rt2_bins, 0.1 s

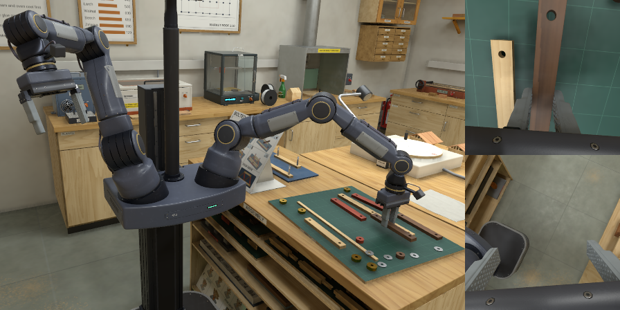R 256 -389 440, 35 20 -91, 50 -86 0, 110. L 498 586 49, 0 0 -100, -10 -99 0, 25. Base. Camera 1176 -497 675, -80 50 -33, 52 85 4

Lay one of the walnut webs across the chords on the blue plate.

0 128 128 128 128 128 128 0 110 129 134 129 127 134 225 128 128 128
